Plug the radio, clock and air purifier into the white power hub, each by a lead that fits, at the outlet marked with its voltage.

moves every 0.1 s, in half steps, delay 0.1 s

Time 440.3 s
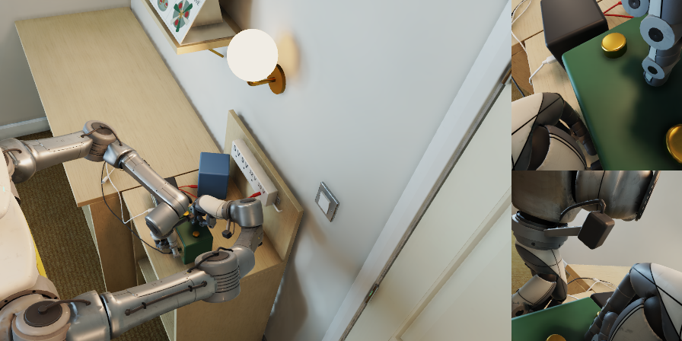C547 R493823478467594510421466551000t522548587i519551634m506547580r489543571e511752388 L478847463534590473547460421012t516470622i518429623m507454580r489456571e412773511

Ri498509502
L501500502
L499498503
Ri498510503 L491486504
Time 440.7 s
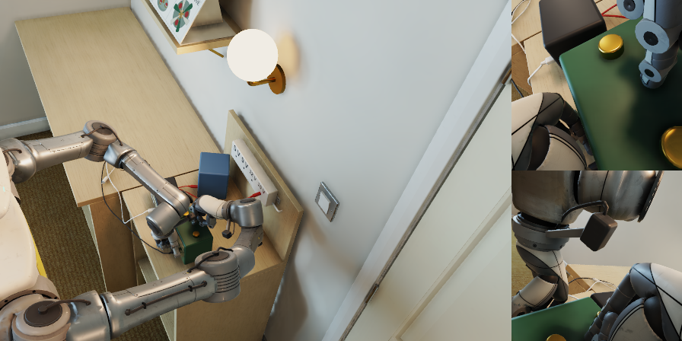C547 R493824478467594510421466551000t522548587i519551634m506547580r489543571e511752388 L478847463534590473547460421012t516470622i518429623m507454580r489456571e412773511

Ri497511503 L483474505
L478470500504508498500
Ri498509502 L476474495509516496500
L476484489512522493500
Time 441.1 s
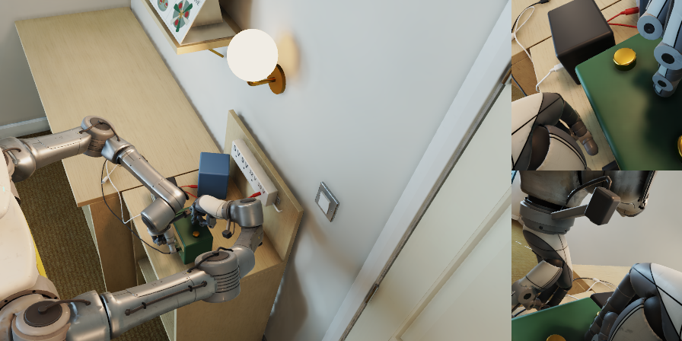C547 R493823478467594510421466551000t522548587i518552635m506547580r489543571e511752388 L475841464534591474543461419012t516470622i518429623m507454580r489456572e411771513

Ri498509502 L476492484514526492500
Ri497514503 L478494483514526492500
Ri498508503 L478494483516526491500
L477494481516528491500
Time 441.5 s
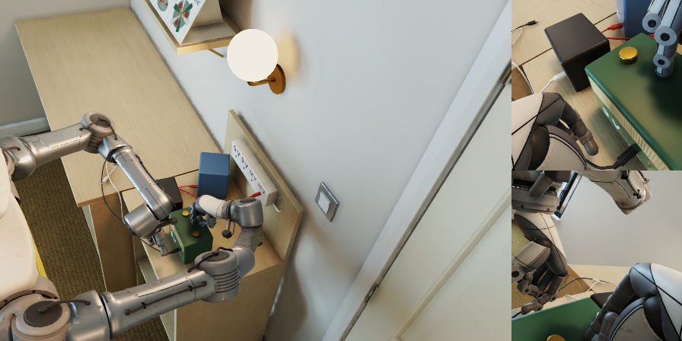C547 R493823478466594510421466551000t522548587i518553634m506547580r489543571e511752388 L470839461535591477524468409012t516470622i518429623m507454580r489456572e411768515

L477494481515528489500
Ri497511503 L478494483513526490500
Ri498509502 L481496486512522493500
L488498492507514497500
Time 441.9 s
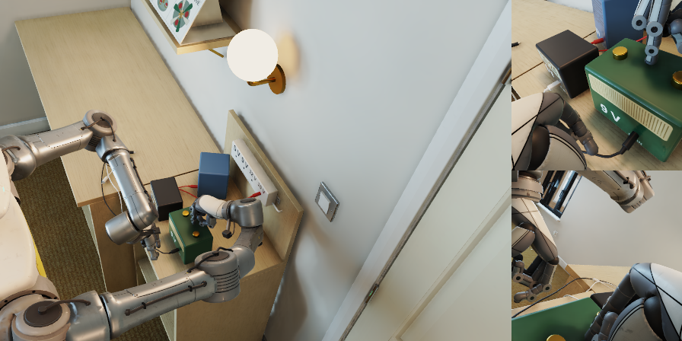C547 R493823478466594510421466551000t522548587i518552635m506547580r489543571e511752388 L465838457537591480503477403012t516470622i518429623m507454580r489456572e412766515

hold
Ri497513503 L500500500500500500500
Ri498506502
hold
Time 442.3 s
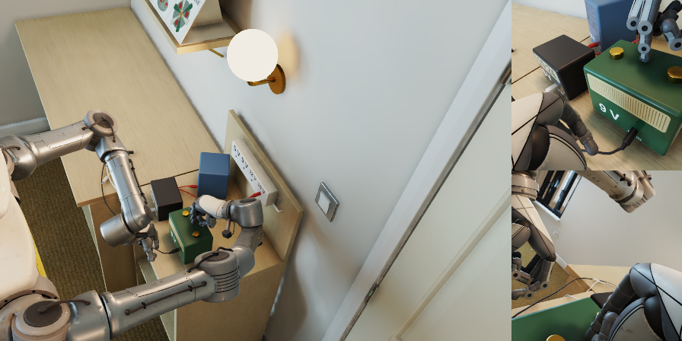C547 R493823478466594510421466551000t522548587i518553634m506547580r489543571e511752388 L464838456537591480499479402012t516470622i518429623m507454580r489456572e412766515

hold
R494496500i499504501 L480496519501500502500
R496472495i498509502 L460492539503500503500
R500450478502502499500i500499500 L441488555503498503500
R508440453503506501500i501495499 L427484563504498505500
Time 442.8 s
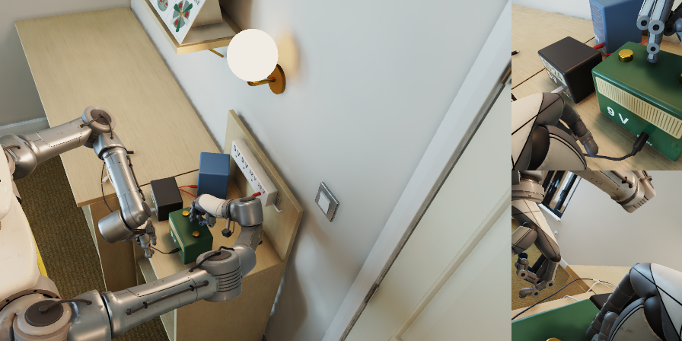C547 R493822479467594510421467551000t522548587i518557635m506547580r489543571e512750387 L461838460536591481499480402012t516470622i518429623m507454580r489456572e408764518

R516446426504508505500e545452422 L422484568505500507500
R525456409505508507500i500497500e543462406 L426486572506500508500
R529462405505510507500i500498500e538474399 L432488581506498508500
R527466404503510507500e530482396 L438492585507498506500
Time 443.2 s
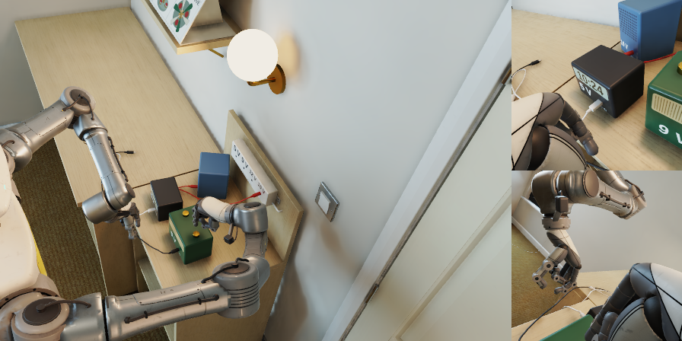C547 R496810465466593514424464555000t522548587i518553635m506547580r489543571e522739370 L445834476533593484500483401012t516470622i518429623m507454580r489456572e391754527

R525464405503510507500 L445492591507500506500
R525466405505508507500 L450494593505498507500
R527464404505508507500 L456494597505498507500
R527464404503508507500 L461498599506498508500
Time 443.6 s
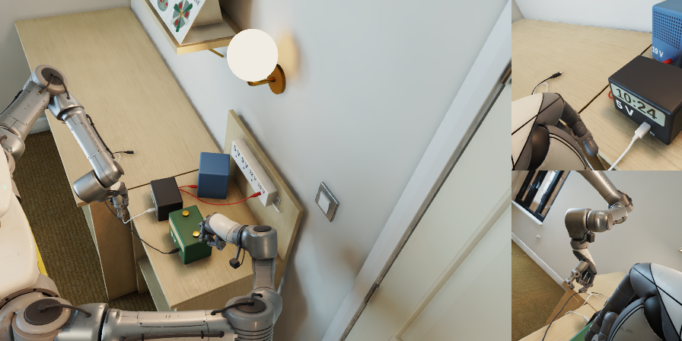C547 R502803446464591520430459559000t522548587i519551634m506547580r489543571e528734345 L433833496528595488502487401012t516470622i518429623m507454580r489456572e371740532

R527466404503510507500 L465500602508498508500
R528466406503510507500 L469500602507500506500
R526466411503508507500 L474502602505500507500
R522470417505506507500 L479504604505498507500
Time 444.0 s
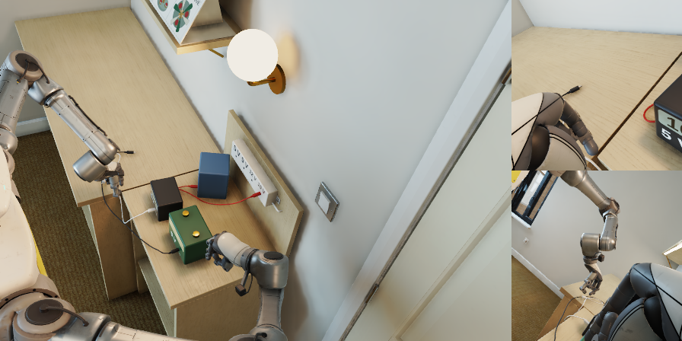C547 R508795426462589526437455563000t522548587i519552634m506547580r489543571e527729323 L425833518523597493503492400012t516470622i518429623m507454580r489456572e355731532

R517478437504506505500 L488506605506498504500
R511484454502504504500 L495508606506498504500
R505492476 L499512607507500506500e512496502
Re501494502 L503512605507500506500
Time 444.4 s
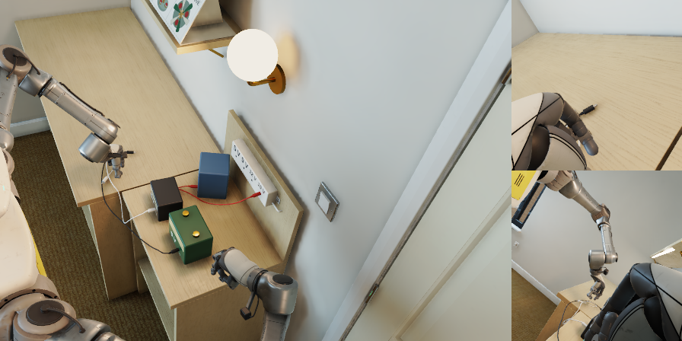C547 R512790412461587530441451564000t522548587i519551634m506547580r489543571e523726309 L422835541519598496505495400012t516470622i518429623m507454580r489456572e350727531

L508512601506498504500
R499498498 L509512594506498504500
L506510571
L503504549503500503500
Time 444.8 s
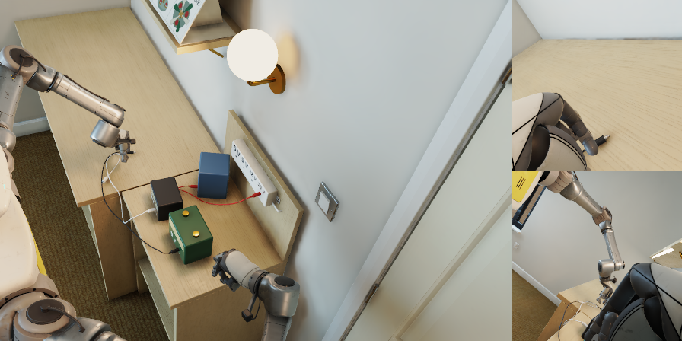C547 R512790412460587530441451564000t522548587i519551634m506547580r489543571e523725308 L423839563515599499505499400012t516470622i518429623m507454580r489456572e354728531

L501500523503500501500
L500498506
hold
hold
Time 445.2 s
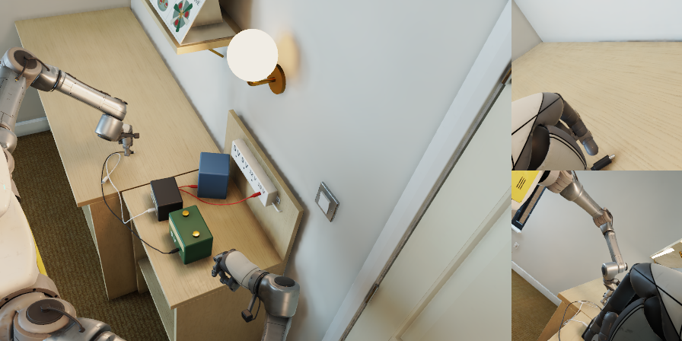C547 R512790411460587530441451564000t522548587i519551634m506547580r489543571e523725308 L424839571514599500505500400012t516470622i518429623m507454580r489456572e356729532

hold
hold
L500498496
hold
L498498496
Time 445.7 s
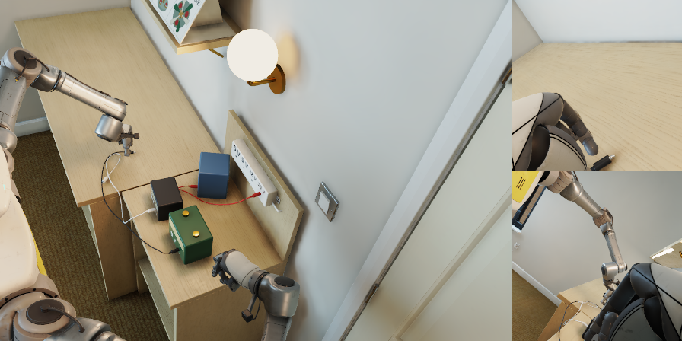C547 R512790411460587530441451564000t522548587i519551634m506547580r489543571e523725308 L424839570514599501505500400012t516470622i518429623m507454580r489456572e356729532

hold
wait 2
L494512511500498500500
L489528526
L487538531500496500500
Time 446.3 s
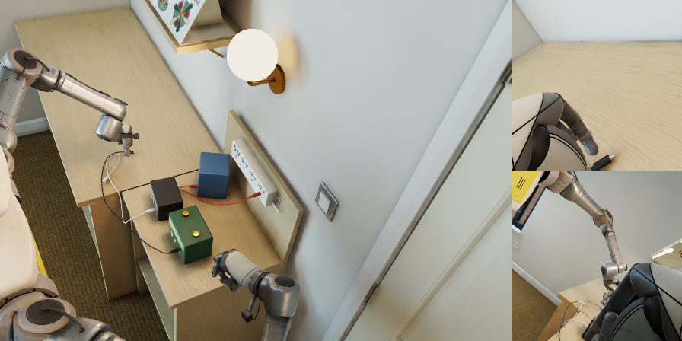C547 R512790411460587530441451564000t522548587i519551634m506547580r489543571e523725308 L423840571514599501506500400012t516470622i518429623m507454580r489456572e356730532

L487538531
L490532522
L495526509
L496524502
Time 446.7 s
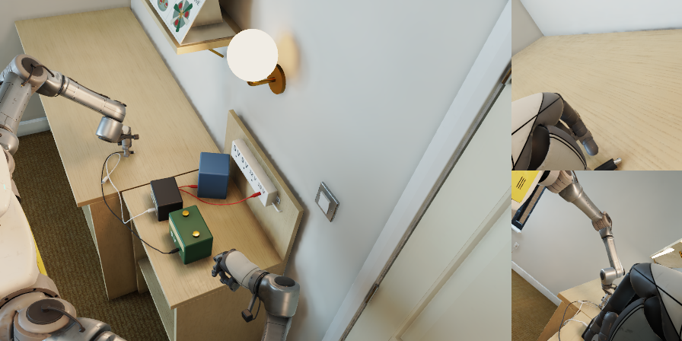C547 R512790412460587530441451564000t522548587i519551634m506547580r489543571e523725308 L421849578514599500507499400012t516470622i518429623m507454580r489456572e359735532

L497522499
L501512497
hold
Li500500501
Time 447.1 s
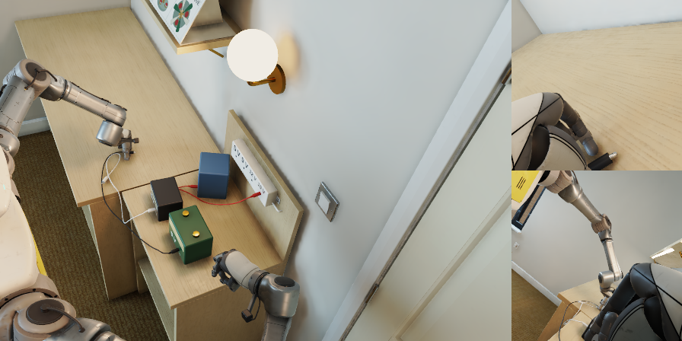C547 R512790411460587530441451564000t522548587i519551634m506547580r489543571e523725308 L421853578514599501507500400012t516469622i518429623m507454580r489456572e360739532

hold
Lt500499500
Lt501496501i501504501
Lt501496500
Lt501495500i500504500
L498502496t501495500i500505500
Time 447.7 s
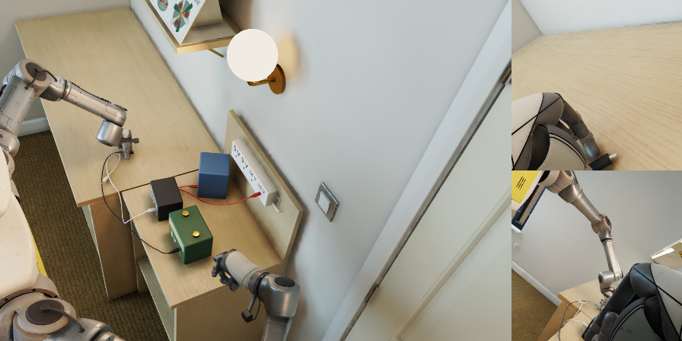C547 R512790411460587530441451564000t522548587i519551634m506547580r489543571e523726308 L421853578514599501508500400007t517466622i519433624m507453580r489456572e361739532

Lt501495500
Lt501496500
Lt501496500i501504500
Lt500496499i500504499r500500499
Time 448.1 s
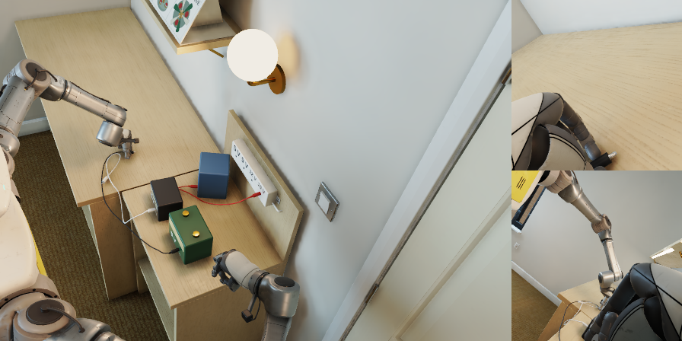C547 R512790411460587530441451564000t522548587i519551634m506547580r489543571e523726308 L421853578514599501508500400001t518461622i519436623m507453580r489456572e361739532

Lt501488495i502512494m500500497r500500497
Lt502480490i504520488
Lt502478490i504521488m500500496r500500497
Lt502478490m500500497r500500497
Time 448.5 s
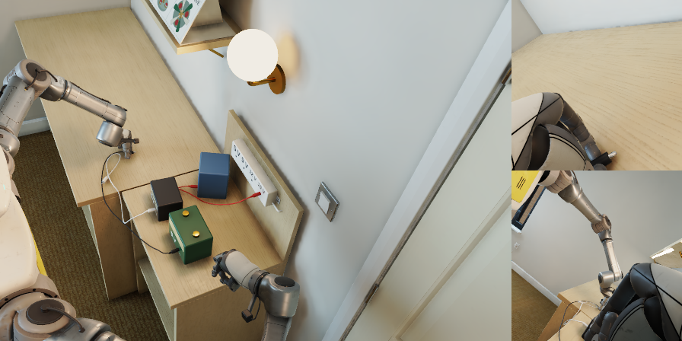C547 R512790411460587530441451564000t522548587i519551634m506547580r489543571e523726308 L421853578514599501508500400000t518460621i519438622m507453577r489456569e361739532

Lt502479491m500500497r500500497
Lt502479491m500500497r500500497
Lt502479491m500500497r500499497
Lt502479491m500500497r500499497
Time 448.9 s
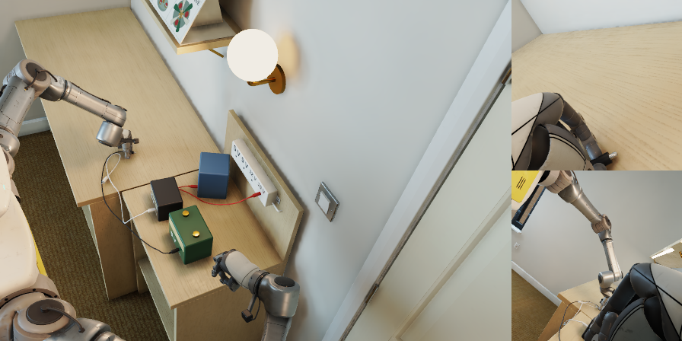C547 R512790411460587530441451564000t522548587i519551634m506547580r489543571e523725308 L421853578514599501508500400000t518459621i520438622m507453574r489456565e361739532

L499496498t502479491m500500497r500499497
L499482498t502479491m500500497r500499497
L497464499t502480491i503521488m500499497
L493452494t502480491r500499498
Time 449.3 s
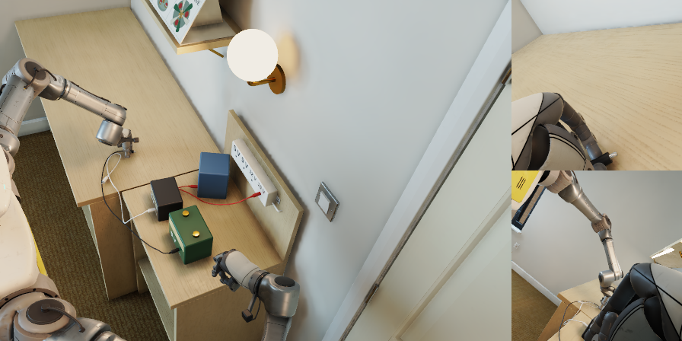C547 R512790412460587530441451564000t522548587i519551634m506547580r489543571e523726308 L421851578514599501508500400000t518459621i520438623m507453570r489455561e360738532

L485450489t502480491m500499499r500499499
L468444481500504500500t502479491m500499499
L455436476500506500500t502479490
L446430471500506500500t502479490
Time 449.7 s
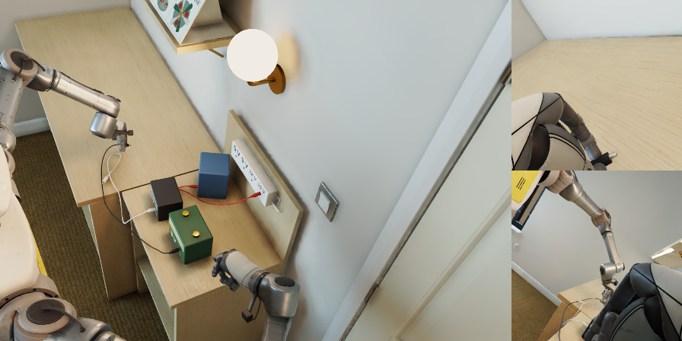C547 R512790411460587530441451564000t522548587i519551634m506547580r489543571e523725308 L416840576514599501506500400000t518459622i519438623m507452568r489454560e353730531

L443426468500506500500t502479490
L449420467500508500500t502479490
L459416470497506499500t502479490
L475408471497504499500t502479490
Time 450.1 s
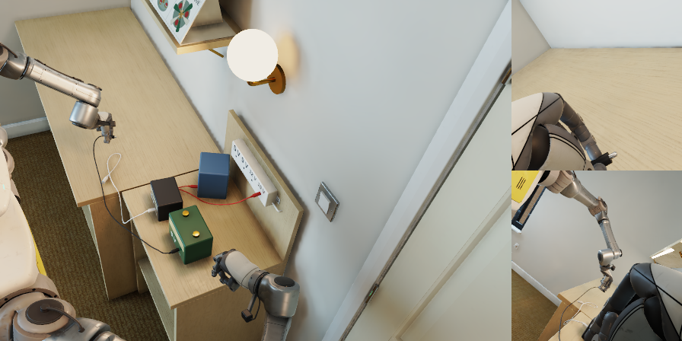C547 R512790411460587530441451564000t522548587i519551634m506547580r489543571e523726308 L405824569514599501501501400000t518459621i519438623m507452568r489454560e337717526

L489402474498504496500t502479490
L505398476t502479490
L517398478498500496500t502479490
L532400478498500494500t502479490
